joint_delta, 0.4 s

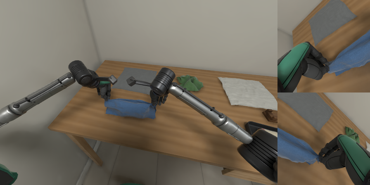R joints 50 22 -58 110 24 -100 64, 460 -18 973, -8 1 -100, 99 -7 -8, 0, tips 15 42 123, 21 54 126, 3 51 125, -13 47 122, -28 49 110. L joints 38 56 -40 118 45 -80 42, 472 218 972, -9 1 -100, -99 7 9, 0, tips 15 -34 124, 21 -47 125, 4 -44 123, -12 -47 122, -28 -50 110. Torso joints 324. Base. Head 7 41. Camera 105 10 1384, 71 9 -70, 12 -99 -1

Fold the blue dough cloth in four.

R503486510420524540466500t505531483i498478490m502492496r500500500 L533440474407503490459500t504467484i497518491m501506496r500500500l500500500 E499500
